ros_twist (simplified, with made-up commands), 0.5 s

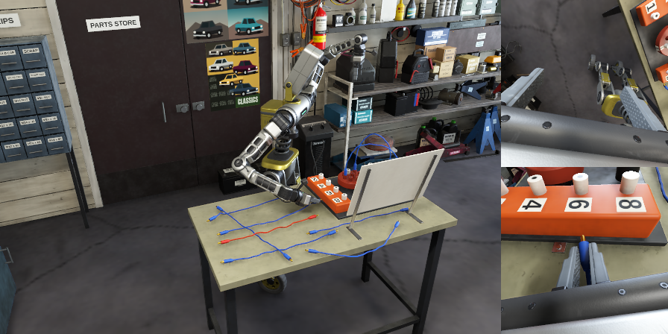R 304 -358 50, 53 70 -48, 83 -54 13, 14. L 325 360 520, 0 0 -100, 0 -100 0, 110. Base. Camera 787 -2089 1151, -39 80 -45, 91 42 -4

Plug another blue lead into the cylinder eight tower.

right_twist: {linear: {x: -0.002, y: 0.007, z: 0.041}, angular: {x: -0.12, y: -0.30, z: 0.19}}
right_gripper: {position: 0.000}
left_twist: {linear: {x: 0.000, y: 0.000, z: 0.000}, angular: {x: 0.00, y: 0.00, z: 0.00}}
left_gripper: {position: 0.110}
cmd_vel: {linear: {x: 0.000, y: 0.000}, angular: {z: 0.000}}
